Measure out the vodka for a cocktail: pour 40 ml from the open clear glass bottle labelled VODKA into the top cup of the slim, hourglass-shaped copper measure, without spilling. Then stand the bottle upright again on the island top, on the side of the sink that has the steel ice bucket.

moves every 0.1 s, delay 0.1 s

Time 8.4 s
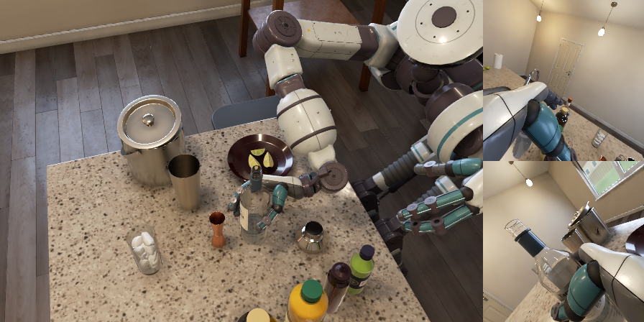C550 R505743410438528427424500565062t521512653i530601655m506588655e527686527 L583664369424558530544512589119t521513652i530370654m506370654e692730343

Ri500495500m500499500
Ri500495500
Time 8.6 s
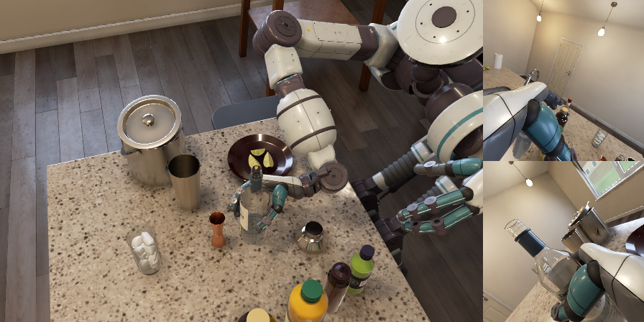C550 R504743410438528427424500565060t521512653i530598655m506587655e527686527 L583664369424558530544512589119t521513652i530370654m506370654e692730343

Ri500494500
Ri500494500
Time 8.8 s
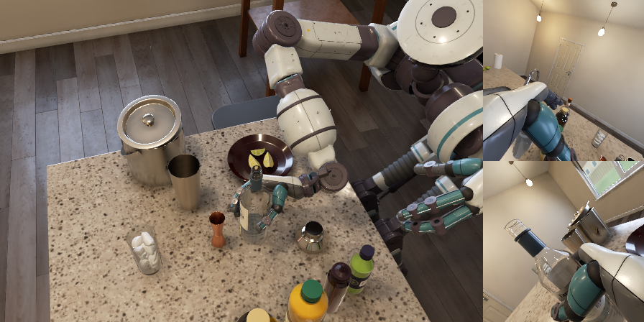C550 R505743410438528427424500565059t521512653i530595655m506588655e527686527 L583664369424558530544512589119t521513652i530370654m506370654e692730343

Ri500494500
Ri500494500
